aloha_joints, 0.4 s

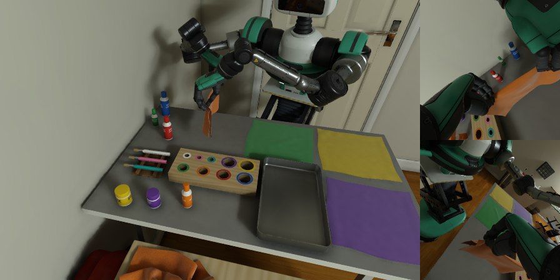R joints 80 54 -40 104 118 -105 -54, 429 -190 181, 0 -1 -100, -36 93 -1, 0, tips 15 45 122, 22 52 126, 5 51 127, -12 43 119, -27 49 109. L joints 96 -1 -52 60 72 -82 -15, 592 -129 182, -1 0 -100, -36 93 0, 0, tips 17 -47 121, 20 -61 125, 4 -56 126, -12 -52 122, -28 -55 109. Torso joints 166. Base. Camera 1236 299 630, -66 -43 -61, -55 83 1
[1.667, -0.026, -0.902, 1.046, 1.260, -1.437, -0.266, 0.00, 0.017, -0.047, 0.121, 0.020, -0.061, 0.125, 0.004, -0.056, 0.126, -0.012, -0.052, 0.122, -0.028, -0.055, 0.109, 1.390, 0.934, -0.694, 1.815, 2.059, -1.833, -0.938, 0.00, 0.015, 0.045, 0.122, 0.022, 0.052, 0.126, 0.005, 0.051, 0.127, -0.012, 0.043, 0.119, -0.027, 0.049, 0.109, 0.166, 0.000, 0.000, 0.000]

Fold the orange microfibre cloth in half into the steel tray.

[1.668, -0.027, -0.901, 1.041, 1.261, -1.436, -0.270, 0.00, 0.020, -0.075, 0.104, 0.020, -0.041, 0.117, 0.005, -0.044, 0.120, -0.012, -0.052, 0.122, -0.028, -0.055, 0.109, 1.391, 0.932, -0.695, 1.812, 2.057, -1.833, -0.937, 0.00, 0.020, 0.076, 0.103, 0.018, 0.026, 0.113, 0.005, 0.037, 0.119, -0.011, 0.043, 0.119, -0.028, 0.050, 0.109, 0.166, 0.032, -0.004, 0.049]
